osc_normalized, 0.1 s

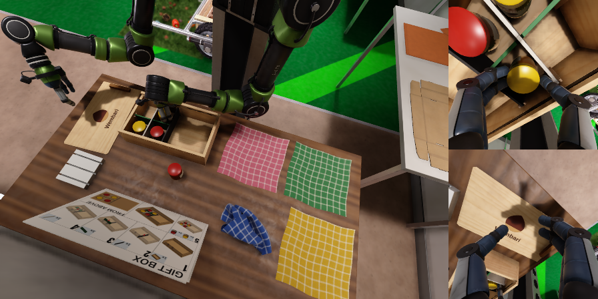R 483 -417 130, -1 1 -100, -49 -87 0, 49, tips 0 -34 145, 12 33 147, -12 33 146. L 294 -114 70, 0 0 -100, -49 -87 0, 49, tips 0 35 145, 12 -31 146, -12 -31 146. Base. Camera 590 344 813, -38 -18 -91, -57 82 7

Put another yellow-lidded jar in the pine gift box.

[0.000, 0.000, 0.000, 0.000, 0.000, 0.000, 0.22, 0.000, 0.000, 0.000, 0.000, 0.000, 0.000, 0.000, 0.000, 0.000, 0.001, 0.001, 0.015, 0.000, 0.000, 0.000, 0.24, 0.000, 0.000, 0.000, 0.000, 0.000, 0.000, 0.000, 0.000, 0.000, 0.000, 0.000, 0.000]
